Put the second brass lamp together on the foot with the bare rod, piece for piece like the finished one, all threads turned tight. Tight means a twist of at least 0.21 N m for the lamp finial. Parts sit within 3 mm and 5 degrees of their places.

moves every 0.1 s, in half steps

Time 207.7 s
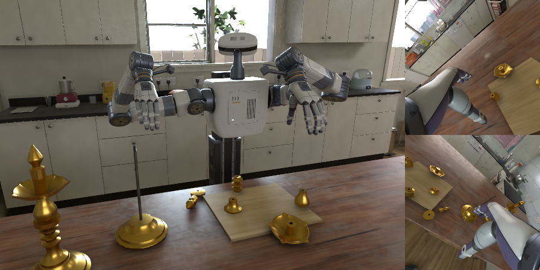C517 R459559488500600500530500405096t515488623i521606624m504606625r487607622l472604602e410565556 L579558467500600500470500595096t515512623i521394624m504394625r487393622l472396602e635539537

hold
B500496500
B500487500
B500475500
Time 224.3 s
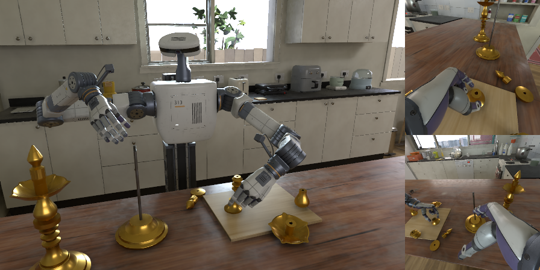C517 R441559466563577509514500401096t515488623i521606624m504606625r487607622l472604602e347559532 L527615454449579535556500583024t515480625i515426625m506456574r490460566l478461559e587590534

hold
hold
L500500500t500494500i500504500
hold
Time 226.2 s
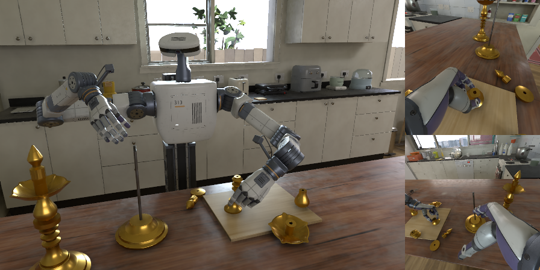C517 R441559466563577509514500401096t515488623i521606624m504606625r487607622l472604602e347559532 L527615454449579535556500583013t515473624i515433625m507456565r490459558l478459553e587591534

L500494500t501484496l500499498
L500494500i502515496m500499498r500499499
Lt501484496i502515496
L500496500t502484495i502516495m500499499r500499499
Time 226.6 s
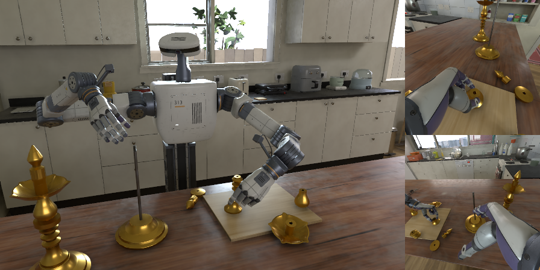C517 R441559466563577509514500401096t515488623i521606624m504606625r487607622l472604602e347559532 L527615454449579535556500583012t514472624i515434625m507455563r490458557l478458551e587591534

Lt502483495i502517495r499499499
hold
Lt503482495i503518495r500499499
L500498500i503518494
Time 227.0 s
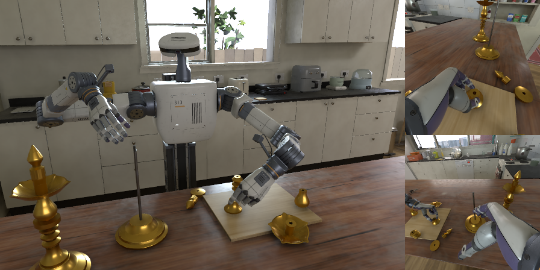C517 R441559466563577509514500401096t515488623i521606624m504606625r487607622l472604602e347559532 L527614454449579535556500583012t514471624i515434625m507455563r490457556l478458551e587591534

L500496500t503481494i503519494
L500490500
L500486500t503478493i504521493
L500486500t503477492i504523492
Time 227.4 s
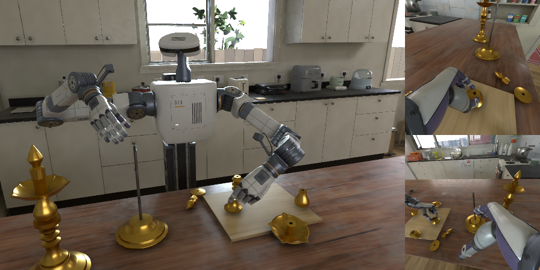C517 R441559466563577509514500401096t515488623i521606624m504606625r487607622l472604602e347559532 L527613454449579534556500583011t514471624i516434625m507455563r490457556l478458551e587590534

L500486500t503476492
Li503524491e506488499
Lt504476492
hold
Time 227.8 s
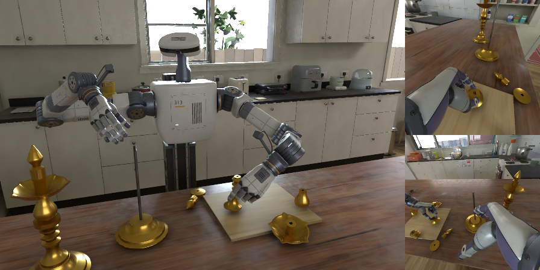C517 R441559466563577509514500401096t515488623i521606624m504606625r487607622l472604602e347559532 L527612454449579535556500583011t513470624i518435625m507455563r490457556l478458551e588588534

hold
L500504500t506476492
L500510500
L500514500
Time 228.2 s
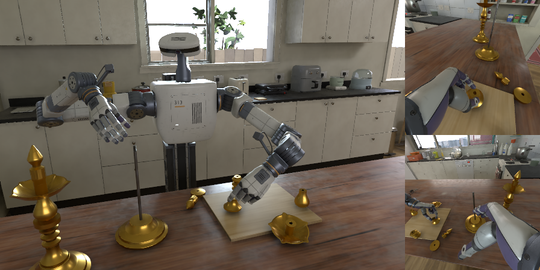C517 R441559466563577509514500401096t515488623i521606624m504606625r487607622l472604602e347559532 L527613454449579535556500583011t514470624i518435625m507455563r490457556l478458551e588589534

L500512500t505482494i501518494
Lt501494499i499506499
Lt499501500i500499500
Lt499503500i501497500
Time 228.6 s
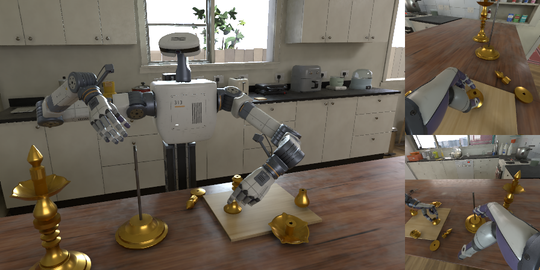C517 R441559466563577509514500401096t515488623i521606624m504606625r487607622l472604602e347559532 L526614454449579534556500583013t514472624i517433626m507455563r490457556l478458551e588590534

L500500502t499505500i501496500
Lt501508500i499494500m500501505r500502504l500502504
Lt501506500i498496500m500501506r500501503l500501503
Lt501503500i497499500m500500506r500502507l501502506
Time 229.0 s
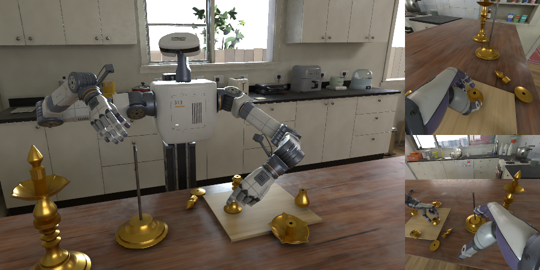C517 R441559466563577509514500401096t515488623i521606624m504606625r487607622l472604602e347559532 L527614454449579534556500583022t514479624i517427626m507456568r490459559l478460554e588590534

Lt501500500m500500506r500501504l501500503
Lm500500505l500500503
Lr500500502l500500502
hold
Lm500500501r500500502
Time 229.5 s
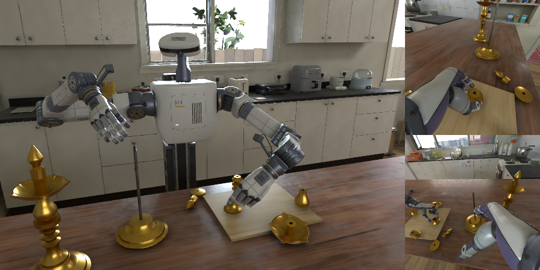C517 R441559466563577509514500401096t515488623i521606624m504606625r487607622l472604602e347559532 L527614454449579535556500583022t515479624i515428626m507456574r490460564l478460558e588590534

Lr500500502l500500501
L500502498
L497506496498500502500
L497508496t500495500i500507500
hold
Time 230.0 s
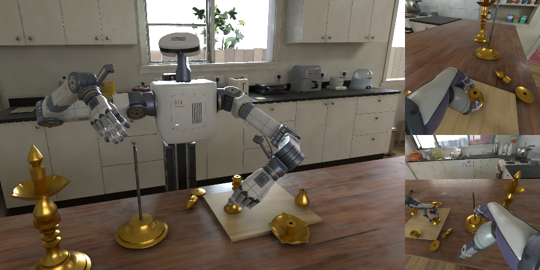C517 R441559466563577509514500401096t515488623i521606624m504606625r487607622l472604602e347559532 L526615454448579534556501583018t515476624i515431626m507456574r490460566l478460559e587590534

Lt500495500i500507500
Lt500496500i500505500
Lt500494499i501509498
Lt501487496i502515495m500500497r500500497l501500498
Lt502482494i503520492
Lt502481494i503519493m500500497r500500497l501499497
Lt502479494i504520493m500500497r500500497
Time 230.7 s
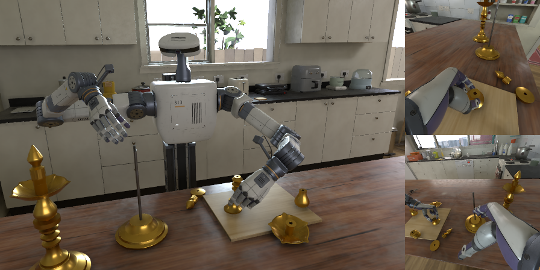C517 R441559466563577509514500401096t515488623i521606624m504606625r487607622l472604602e347559532 L526615454448579534556501583013t515474624i515436625m507456571r490460563l479460557e587590534

L500500500m500500497l500500498
Lm500500497r500500497l500500498
Lt502479494i502521493m500500497l500500498
Lm500500497r500499497l500499498
